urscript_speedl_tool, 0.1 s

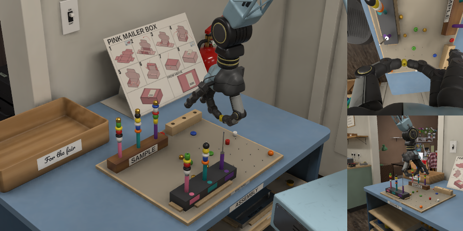R 146 746 1325, -4 100 5, -63 -7 77, 10, tips 0 -20 158, 30 114 166, 0 14 160, -30 111 168. Camera 919, 1 49 87, 100 -1 0

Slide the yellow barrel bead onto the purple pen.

speedl(in_tool([0.117, -0.127, -0.041, 0.00, 0.00, -0.31]), a=5)
rq_move(255)
set_thumb([0.000, 0.000, 0.000])
set_index([0.000, 0.000, 0.000])
set_middle([0.000, 0.000, 0.000])
set_ring([0.000, 0.000, 0.000])
